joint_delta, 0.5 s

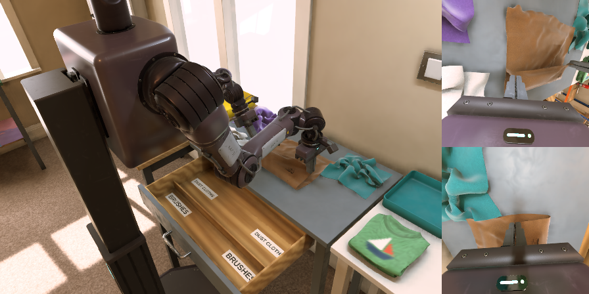R joints 22 -8 -12 67 53 -85 -129, 547 -152 847, 6 0 -100, -100 0 -6, 2. L joints 32 23 -28 59 -74 -24 -94, 532 118 848, 5 -53 -84, -3 -85 53, 2. Torso joints 848. Base. Camera -178 -685 1613, 45 67 -59, 78 -61 -10

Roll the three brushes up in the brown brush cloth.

R488503513474416505572502 L495496492478521507477502 B500500500
